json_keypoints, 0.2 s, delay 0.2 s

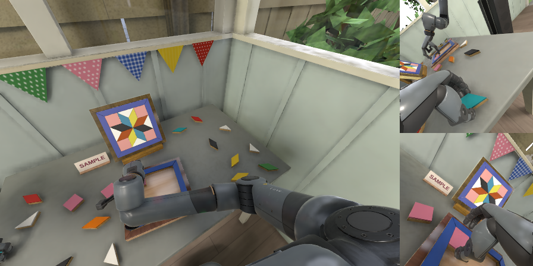R 509 126 63, 23 -1 -97, 97 10 22, 55, tips 16 10 124, 27 82 125, 6 82 125, -13 41 62. L 385 568 20, 0 0 -100, -2 100 0, 33, tips 17 -23 123, 26 -72 124, 6 -72 124, -13 -40 64. Base. Camera 129 -24 625, 69 -22 -69, -30 -95 0
{"right": {"points": [481.4, 127.4, 179.7, 472.2, 122.9, 54.5, 544.9, 130.1, 71.3], "thumb": [16.5, 10.2, 123.7], "index": [26.7, 81.7, 124.8], "middle": [5.6, 81.5, 124.9], "ring": [-13.3, 41.5, 61.6]}, "left": {"points": [385.0, 567.8, 140.2, 384.4, 594.7, 20.3, 385.3, 542.0, 20.1], "thumb": [17.0, -22.8, 123.3], "index": [25.8, -71.8, 124.4], "middle": [5.6, -72.2, 124.4], "ring": [-13.2, -40.4, 63.9]}, "base": [0.0, 0.0, 0.000]}

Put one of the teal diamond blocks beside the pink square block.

{"right": {"points": [507.3, 69.4, 221.4, 490.1, 67.6, 96.1, 568.6, 62.2, 111.0], "thumb": [16.6, 8.3, 123.6], "index": [27.5, 84.6, 124.8], "middle": [5.6, 85.0, 124.9], "ring": [-13.3, 40.5, 65.5]}, "left": {"points": [385.7, 566.6, 150.9, 385.3, 585.9, 31.0, 385.9, 548.3, 30.8], "thumb": [17.0, -25.5, 122.8], "index": [25.8, -69.7, 124.2], "middle": [5.6, -70.3, 124.1], "ring": [-13.2, -41.5, 60.3]}}
